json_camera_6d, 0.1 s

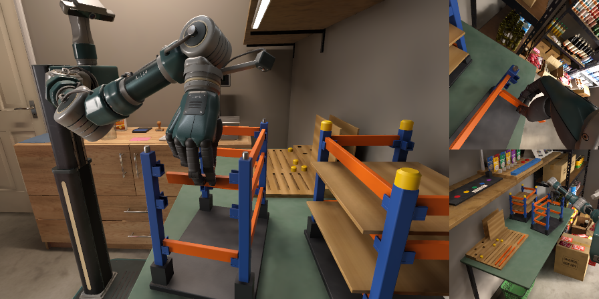R -27 44 420, 6 88 47, -22 47 -86, 3, tips 15 38 124, 23 56 125, 6 56 125, -10 43 56, -22 42 50. Base. Camera 400, -2 -95 -31
{"arm": {"position": [-0.027, 0.044, 0.420], "rotation": [0.974, 0.047, -0.221, -0.216, 0.471, -0.855], "gripper": 0.003, "thumb": [0.015, 0.038, 0.124], "index": [0.023, 0.056, 0.125], "middle": [0.006, 0.056, 0.125], "ring": [-0.010, 0.043, 0.056], "little": [-0.022, 0.042, 0.050]}, "base": [0.000, 0.000, 0.000]}

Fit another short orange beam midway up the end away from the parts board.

{"arm": {"position": [-0.030, 0.051, 0.409], "rotation": [0.969, 0.058, -0.241, -0.240, 0.464, -0.853], "gripper": 0.000, "thumb": [0.016, 0.057, 0.117], "index": [0.021, 0.046, 0.122], "middle": [0.005, 0.045, 0.120], "ring": [-0.011, 0.043, 0.056], "little": [-0.022, 0.042, 0.051]}, "base": [0.000, 0.000, 0.000]}
